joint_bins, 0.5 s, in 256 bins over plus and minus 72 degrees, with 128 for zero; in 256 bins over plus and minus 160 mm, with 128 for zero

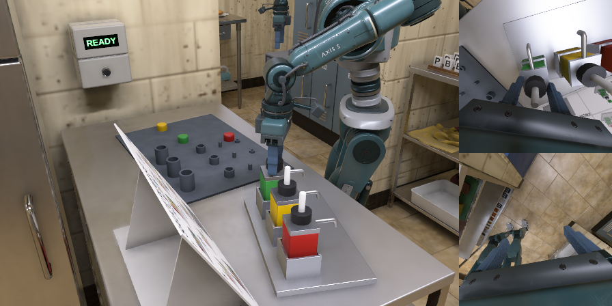R joints -4 102 5 124 100 -84 34, 332 -380 1088, 0 0 -100, 0 -100 0, 110. L joints 47 122 -77 106 106 -61 159, 194 604 1024, 1 0 -100, 5 100 0, 48. Torso joints 489. Base. Camera 74 1440 1475, 24 -86 -45, -97 -25 -2

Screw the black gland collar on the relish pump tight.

128 128 128 128 128 128 128 255 128 128 128 128 128 128 130 77 128 128 128 128
